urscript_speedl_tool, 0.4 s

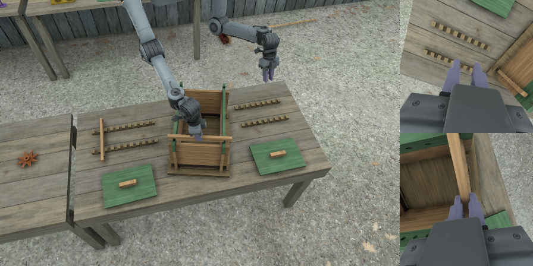R 0 1077 729, 18 98 -1, -4 -1 -100, 13. L 367 1060 1095, 11 97 -24, -91 0 -42, 24. Base. Camera 1390, 0 82 57, 100 0 0

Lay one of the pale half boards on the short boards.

speedl(in_tool([-0.015, 0.001, 0.046, 0.00, 0.00, 0.01]), a=5) # right
rq_move(255) # right
speedl(in_tool([0.000, 0.000, 0.000, 0.00, 0.00, 0.00]), a=5) # left
rq_move(191) # left
set_base([0.000, 0.000, 0.000])
